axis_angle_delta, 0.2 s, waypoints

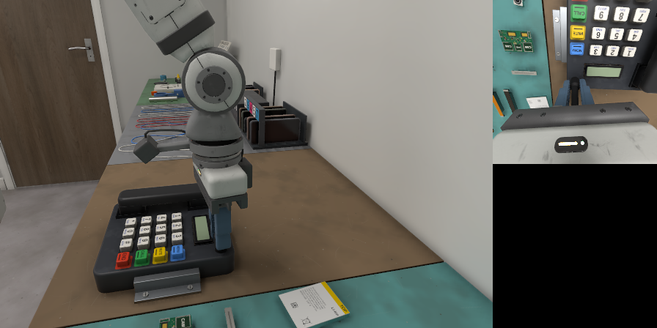R 497 -150 61, 0 0 -100, 10 100 0, 18. Base. Camera 370 -506 339, 39 83 -40, 90 -43 0

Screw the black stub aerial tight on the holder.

position: 0.0 0.0 0.0; rotation: -0.14 -0.40 0.91 0.6; gripper: 2.4
base: 0.0 0.0 0.0
